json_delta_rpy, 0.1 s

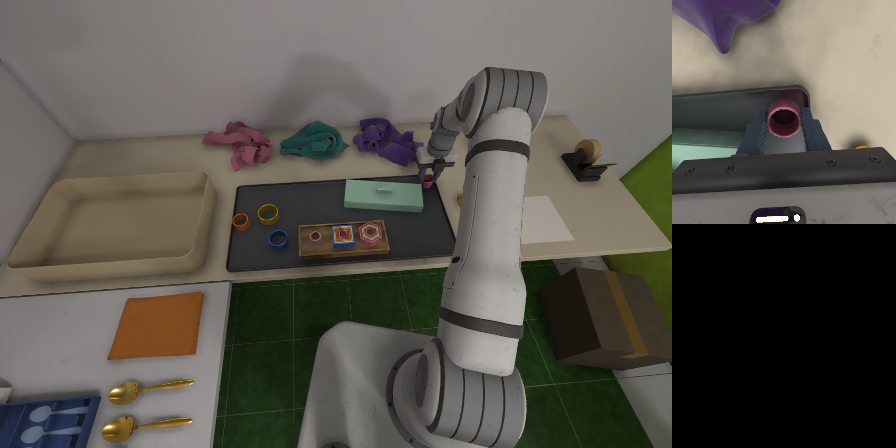R 706 -16 828, 1 0 -100, 26 -97 0, 38. Camera -6 163 1559, 55 10 -83, 18 -98 0

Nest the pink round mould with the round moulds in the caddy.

{"arm": {"position": {"x": 0.1, "y": 0.0, "z": 6.8}, "grip": 0.25}}
